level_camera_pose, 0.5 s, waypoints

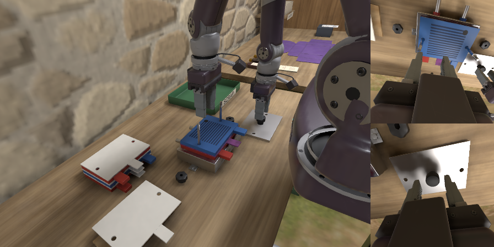R 253 445 715, 1 100 -1, 55 0 84, 50. L 38 327 560, 0 100 -1, 55 1 83, 41. Base. Camera 1324, -3 56 83, 100 6 0
R563611429501600499555500584050 L509582390500600499555501583041 B500500500

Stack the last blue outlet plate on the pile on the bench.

R563611429501600499555500583050 L536586400500600500555500583041
